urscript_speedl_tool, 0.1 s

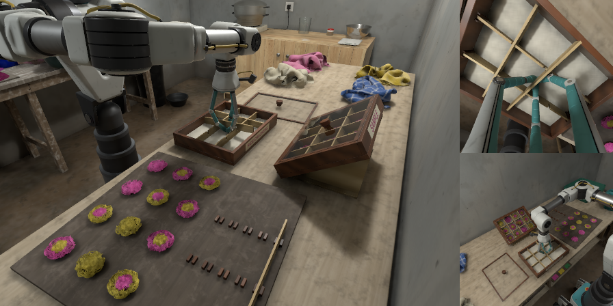R -14 447 806, 1 100 2, -43 2 -90, 0, tips 0 -5 198, 2 3 198, -5 1 198. Base. Camera 472, -1 56 83, 100 1 0

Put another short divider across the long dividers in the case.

speedl(in_tool([0.002, -0.004, 0.005, -0.13, -0.04, 0.08]), a=5)
rq_move(233)
set_thumb([-0.005, -0.020, 0.006])
set_index([0.027, 0.013, 0.010])
set_middle([-0.028, 0.010, 0.019])
set_base([0.000, 0.000, 0.00])
